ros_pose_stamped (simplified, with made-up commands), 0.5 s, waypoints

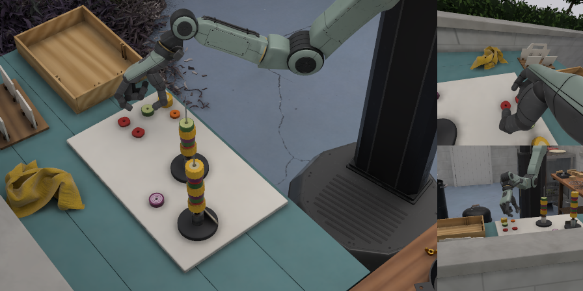R 593 -464 854, 32 28 -91, 65 -76 -1, 33, tips 21 20 133, 21 92 135, 8 52 89, -13 48 79. Camera 1543 618 2275, -51 -43 -74, -64 77 -1
pose: {position: {x: 0.5925, y: -0.4639, z: 0.8545}, orientation: {x: -0.917, y: -0.336, z: -0.202, w: 0.079}}
gripper: {position: 0.0333}
thumb: {thumb_x: 0.0208, thumb_y: 0.0200, thumb_z: 0.1332}
index: {index_x: 0.0211, index_y: 0.0924, index_z: 0.1347}
middle: {middle_x: 0.0079, middle_y: 0.0524, middle_z: 0.0891}
ring: {ring_x: -0.0134, ring_y: 0.0485, ring_z: 0.0791}

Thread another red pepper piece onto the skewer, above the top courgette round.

pose: {position: {x: 0.5971, y: -0.5407, z: 0.8131}, orientation: {x: -0.918, y: -0.332, z: -0.204, w: 0.074}}
gripper: {position: 0.0335}
thumb: {thumb_x: 0.0202, thumb_y: 0.0197, thumb_z: 0.1337}
index: {index_x: 0.0210, index_y: 0.0925, index_z: 0.1347}
middle: {middle_x: 0.0079, middle_y: 0.0524, middle_z: 0.0892}
ring: {ring_x: -0.0134, ring_y: 0.0485, ring_z: 0.0795}
